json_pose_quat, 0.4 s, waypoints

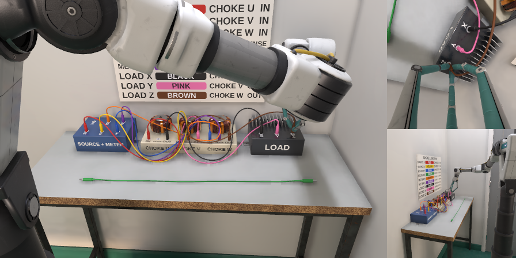R 464 -745 100, 28 -1 -96, 94 -20 27, 4, tips 0 -12 198, 5 5 199, -6 4 199. Base. Camera -383 -293 616, 86 -10 -50, -14 -99 -3
{"arm": {"position": [0.464, -0.745, 0.100], "rotation": [0.091, 0.769, 0.624, 0.107], "gripper": 0.004, "thumb": [0.000, -0.012, 0.198], "index": [0.005, 0.005, 0.199], "middle": [-0.006, 0.004, 0.199]}, "base": [0.000, 0.000, 0.000]}

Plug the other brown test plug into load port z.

{"arm": {"position": [0.463, -0.743, 0.083], "rotation": [0.089, 0.769, 0.624, 0.109], "gripper": 0.014, "thumb": [0.000, 0.003, 0.192], "index": [-0.016, -0.009, 0.188], "middle": [0.015, -0.009, 0.188]}}
